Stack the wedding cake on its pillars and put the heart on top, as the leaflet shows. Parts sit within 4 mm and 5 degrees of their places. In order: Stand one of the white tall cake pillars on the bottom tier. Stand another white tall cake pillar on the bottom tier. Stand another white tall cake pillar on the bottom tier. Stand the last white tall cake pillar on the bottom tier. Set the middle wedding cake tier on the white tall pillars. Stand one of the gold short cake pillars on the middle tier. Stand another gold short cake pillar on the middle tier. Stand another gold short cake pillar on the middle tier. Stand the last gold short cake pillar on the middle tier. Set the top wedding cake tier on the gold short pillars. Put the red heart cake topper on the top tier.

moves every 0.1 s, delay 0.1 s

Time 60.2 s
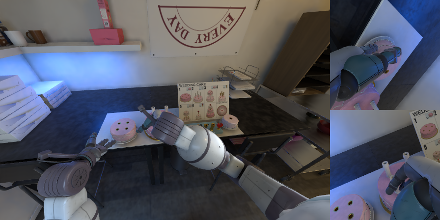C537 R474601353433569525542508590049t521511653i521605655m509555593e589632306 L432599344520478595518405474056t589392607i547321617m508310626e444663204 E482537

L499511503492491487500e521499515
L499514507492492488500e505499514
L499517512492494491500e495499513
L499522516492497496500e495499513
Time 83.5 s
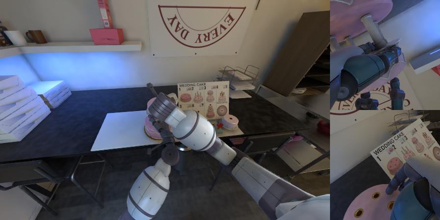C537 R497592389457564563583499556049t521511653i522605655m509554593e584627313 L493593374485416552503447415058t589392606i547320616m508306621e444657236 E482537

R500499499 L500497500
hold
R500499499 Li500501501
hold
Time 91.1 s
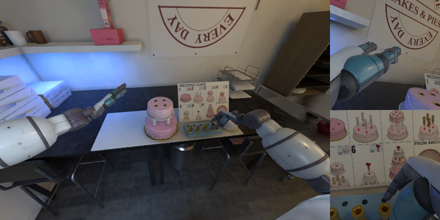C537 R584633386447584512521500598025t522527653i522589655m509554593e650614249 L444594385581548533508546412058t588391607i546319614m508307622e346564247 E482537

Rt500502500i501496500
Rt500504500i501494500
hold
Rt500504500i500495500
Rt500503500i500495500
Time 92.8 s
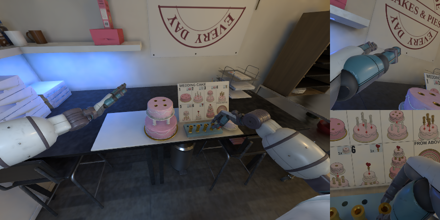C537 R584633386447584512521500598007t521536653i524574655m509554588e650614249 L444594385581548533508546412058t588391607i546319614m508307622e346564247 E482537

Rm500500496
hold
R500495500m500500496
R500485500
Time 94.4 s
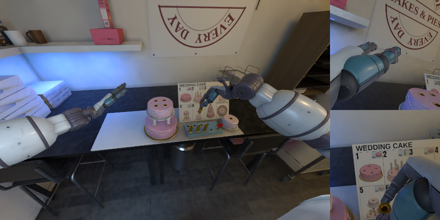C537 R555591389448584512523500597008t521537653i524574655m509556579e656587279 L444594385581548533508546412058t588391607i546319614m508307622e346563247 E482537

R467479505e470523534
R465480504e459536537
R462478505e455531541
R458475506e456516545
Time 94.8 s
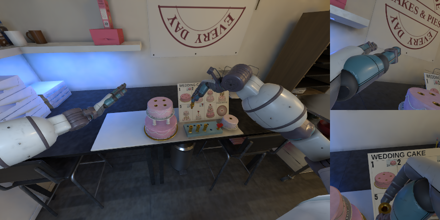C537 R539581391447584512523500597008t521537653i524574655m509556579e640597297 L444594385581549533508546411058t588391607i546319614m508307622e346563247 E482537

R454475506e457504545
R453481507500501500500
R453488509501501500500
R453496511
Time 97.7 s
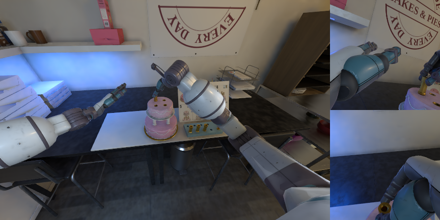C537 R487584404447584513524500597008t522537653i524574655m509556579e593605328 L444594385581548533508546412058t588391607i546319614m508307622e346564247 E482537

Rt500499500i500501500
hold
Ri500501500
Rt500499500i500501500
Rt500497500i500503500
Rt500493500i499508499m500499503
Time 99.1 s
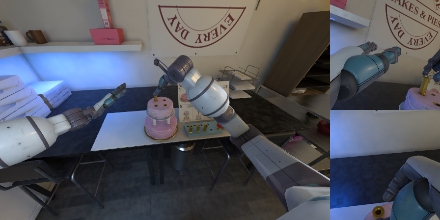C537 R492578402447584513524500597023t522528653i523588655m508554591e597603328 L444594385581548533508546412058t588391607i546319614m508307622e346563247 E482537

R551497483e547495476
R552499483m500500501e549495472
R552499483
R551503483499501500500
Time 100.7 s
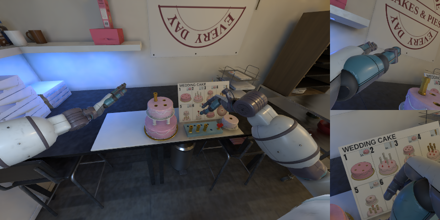C537 R561601382440575528541499591027t521525653i522590655m508554593e642620262 L444594385581548533508546412058t588391607i546319614m508307622e346563247 E482537

R538538491502507505500
R528538494502506504500
R517538498501505503500
R506533501
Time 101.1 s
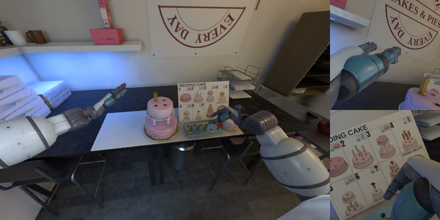C537 R577618379437569536550500586027t521525653i522590655m508554593e636632237 L444594385581548533508546412058t588391607i546319614m508307622e346563247 E482537

R499525502
R498514502
hold
hold
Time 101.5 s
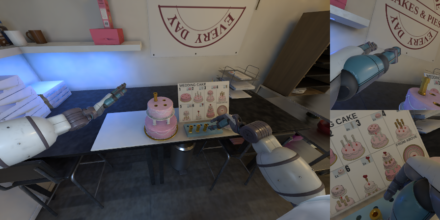C537 R578627380437568537551500586027t521525653i522590655m508554593e633634235 L444594385581548533508546412058t588391607i546319614m508307622e346563247 E482537

hold
R495505502
R490511505
R489513507
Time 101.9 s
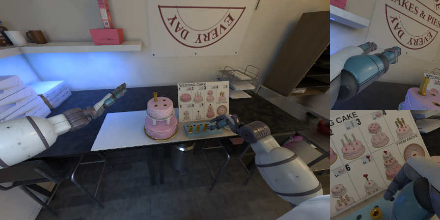C537 R575629381437568537551500586027t521525653i522590655m508554593e632636236 L444594385581548533508546412058t588391607i546319614m508307622e346563247 E482537

R490511507
R491509505
R492505504
R495502502501500500500
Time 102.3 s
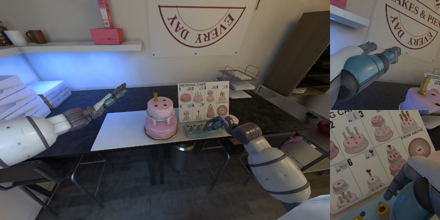C537 R572633383437568537552501586027t521525653i522590655m508554593e628638238 L444594385581548533508546412058t588391607i546319614m508307622e346563247 E482537

hold
hold
Rt500502500i500497500
Rt500505500i501494500
Ri501494500
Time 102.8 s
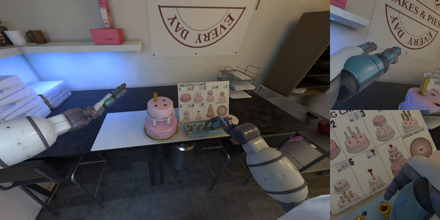C537 R571633383437568538552500586025t522526653i522589655m508554593e628638238 L444594385581548533508546412058t588391607i546319614m508307622e346563247 E482537

Rt500504500i501494500
Rt500504500i501494500
Ri501494500
Rt499504500i500494500
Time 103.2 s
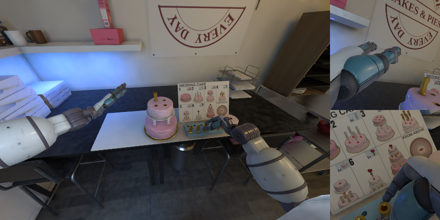C537 R571633383437568538552500586016t522531653i524581655m508554593e628638238 L444594385581548533508546412058t588391607i546319614m508307622e346563247 E482537

Rt500504500i500494500
Rt500504500i500494500
Rt500504500i501494500
Rt500503499i501496498m500500499
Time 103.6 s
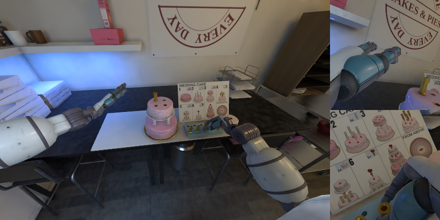C537 R571633383437568538552500586010t521535653i524576656m508554593e628638238 L444594385581548533508546412058t588391607i546319614m508307622e346563247 E482537

Rt501509498i502491497m500500497
Rt501514496i502487495m500499496
Rm500500496
Rt502515496i502486496m500500496
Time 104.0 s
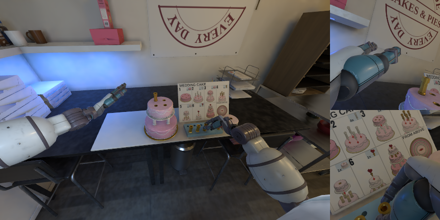C537 R571633383437568538552500586008t521536653i524574655m508554591e628638238 L444594385581548533508546412058t588391607i546319614m508307622e346563247 E482537

Rm500500496
Rm500500496
Rt502513497m500500496
hold
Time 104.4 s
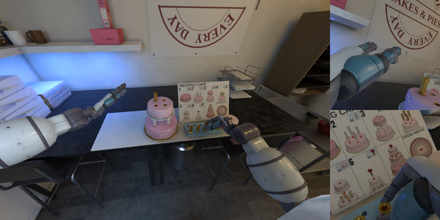C537 R571633383437568538552500586007t521537653i524574655m508554585e628638238 L444594385581548533508546412058t588391607i546319614m508307622e346563247 E482537

R500498500m500500496
R500490500
R500479500m500500497e507493509
R500470500m500501498e510490514
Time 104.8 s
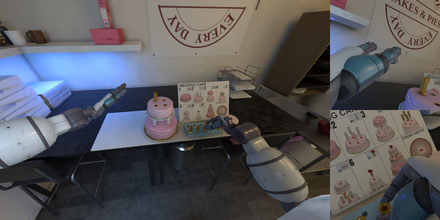C537 R571631383437568538552500586008t521536653i525574655m508554581e628638238 L444594385581548533508546412058t588391607i546319614m508307622e346563247 E482537

R498464501e510490518
R494457502e510489526
R488451503e509487534
R476454505e504488541
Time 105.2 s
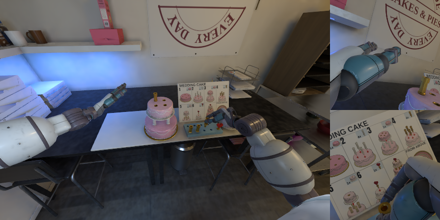C537 R570614384437568538552500586008t521536653i525574655m508555579e633633250 L444594385581548533508546412058t588391607i546319614m508307622e346563247 E482537

R465459507e497489547
R458463507e492490551
R457464507e489489553
R457465507
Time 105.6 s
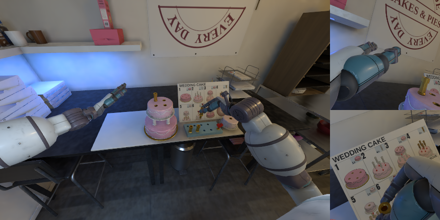C537 R555597386438568538552500585008t521536653i525574655m508555579e630629271 L444594385581548533508546412058t588391607i546319614m508307622e346564247 E482537

R457464508
R457465508
R456465508
R455471510t503514497
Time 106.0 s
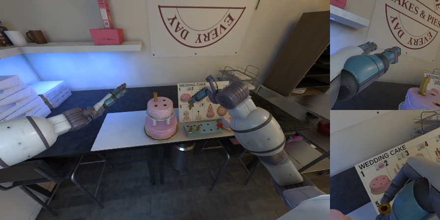C537 R537582390438568538552500585008t521536653i525574655m508555579e620623294 L444594385581548533508546412058t588391607i546319614m508307622e346564247 E482537

R455478513
R456488517e465492537
R458496519
R459501520
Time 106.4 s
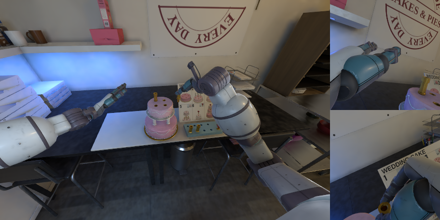C537 R520574395437568538552500585008t522536653i524574655m508555579e608620308 L444594385581548533508546412058t588391607i546319614m508307622e346564247 E482537

R461503520
R467503517
R475502513
R487501507501500500500
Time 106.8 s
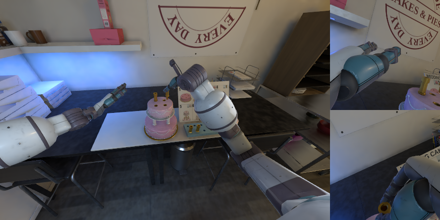C537 R503575404437568538552501585008t522536653i524574655m508555579e592620318 L444594385581548533508546412058t588391607i546319614m508307622e346563247 E482537

R496500502
hold
hold
R501505500
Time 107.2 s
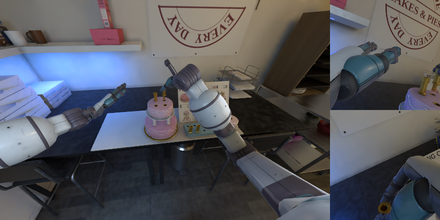C537 R500575405437568538552500586008t522536653i524574655m508555579e590620318 L444594385581548533508546412058t588391607i546319614m508307622e346564247 E482537

R501510500
R501511500
R501509500
R501509500e505502496
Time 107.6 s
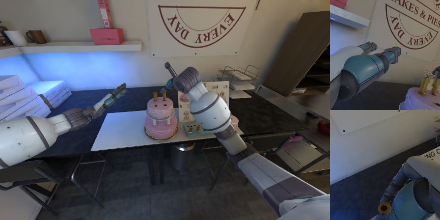C537 R501579405437568538552500586008t522536653i524574655m508555579e592622316 L444594385581548533508546412058t588391607i546319614m508307622e346564247 E482537

R500510501e505502496
R500511501
R500512501
hold
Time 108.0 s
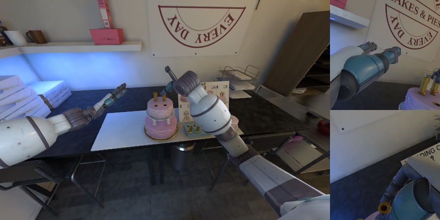C537 R501583405437568538552500586008t522536653i524574655m508555579e593623313 L444594385581548533508546412058t588391607i546319614m508307622e346563247 E482537

R500503500
R500500500
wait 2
Rt501507498i500493498
Rt501500500i500499500
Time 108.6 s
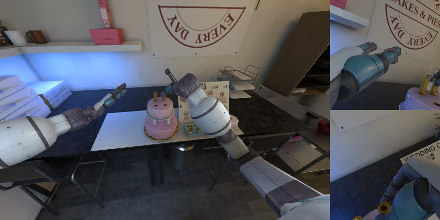C537 R501584405437568538552500586008t522536653i524574655m508555579e593624313 L444594385581548533508546412058t588391607i546319614m508307622e346563247 E482537

Rt500499500i500501500
hold
Rt500499500i500501500
Ri500501500
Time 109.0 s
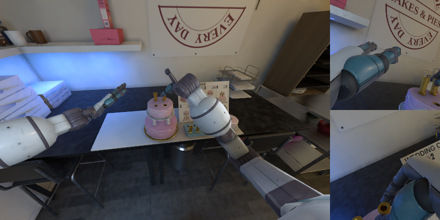C537 R501584405437568538552500586012t522534653i524576655m508555579e593624313 L444594385581548533508546412058t588391607i546319614m508307622e346564247 E482537

Rt500495500i500505500m500500501
Rt499492500i498511499m500499506
Rt499494500i498509499m500499505
Rt500498500m500499509
Rt500502500
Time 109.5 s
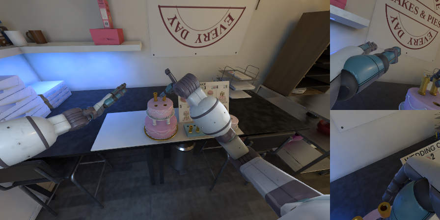C537 R501584405437568538552500586022t522527653i523585655m509554584e593624313 L444594385581548533508546412058t588391607i546319614m508307622e346563247 E482537

Rt500503500m500500506
R502495499t500498500i500503500
R507485496i500504500m500500503
R517481490
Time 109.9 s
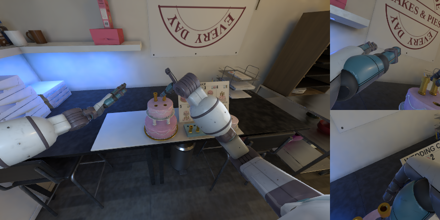C537 R501583405437568538552500586022t522528653i522588655m509554591e593623313 L444594385581548533508546412058t588391607i546319614m508307622e346563247 E482537

R529484483t500498500
R539491477e535496484
R545495473e542497476
R548500472
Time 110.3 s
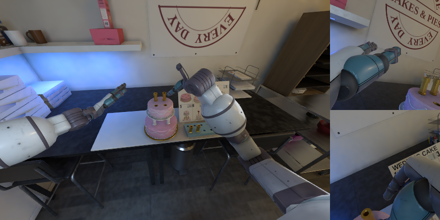C537 R514577397438568539552499585026t522526653i522590655m509554593e602621310 L444594385581548533508546412058t588391607i546319614m508307622e346563247 E482537

R548506472499500500500
R547515476
R544526481
R541535485
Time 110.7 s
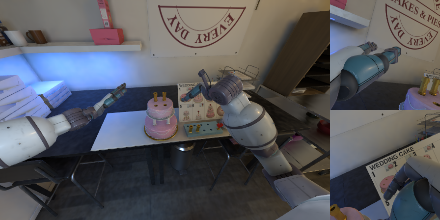C537 R534581386438568538552500585026t521526653i522590655m509554593e620623294 L444594385581548533508546412058t588391607i546319614m508307622e346564247 E482537

R538540488
R536542490
R536543490
R536543490
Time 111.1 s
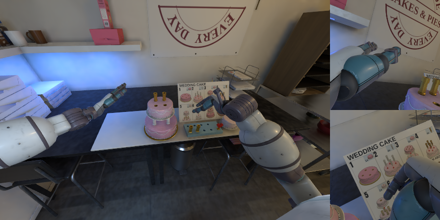C537 R552600380437568538551500586026t521526653i522590655m509554593e633629263 L444594385581548533508546412058t588391607i546319614m508307622e346563247 E482537

R535543490
R530543492
R521542495e499507460
R511538499e496507473
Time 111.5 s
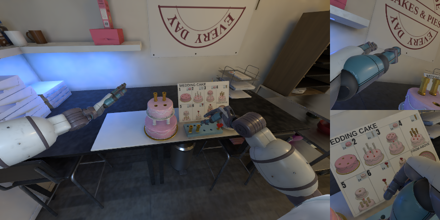C537 R564618377437568538551500586026t521526653i522590655m509554593e634633242 L444594385581548533508546412058t588391607i546319614m508307622e346564247 E482537

R502531502e492508484
R498521503e492507493
R498509501e496503497
R499503499e499501499
